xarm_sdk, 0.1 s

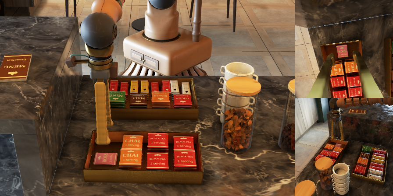R 967 658 115, 0 0 -100, -72 -69 0, 71. Camera 1630 1505 855, -61 -61 -51, -71 71 0
arm.set_servo_cartesian([967.1, 658.4, 114.7, -179.9, 0.1, -46.3])
arm.set_gripper_position(433)

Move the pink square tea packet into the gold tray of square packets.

arm.set_servo_cartesian([948.8, 645.6, 142.3, -180.1, 0.2, -46.3])
